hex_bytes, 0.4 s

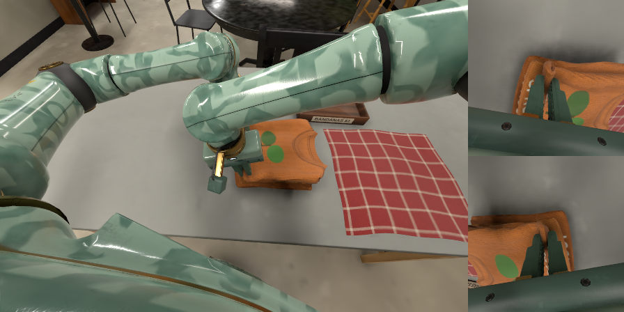R 26 391 207, 28 96 4, -96 28 -2, 7. L 28 390 339, 30 95 -3, 95 -30 4, 8. Base. Camera 457, 0 84 54, 100 0 0

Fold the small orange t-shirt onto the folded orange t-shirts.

80480B800800800800EED8007F58037FF800800EE2800800800
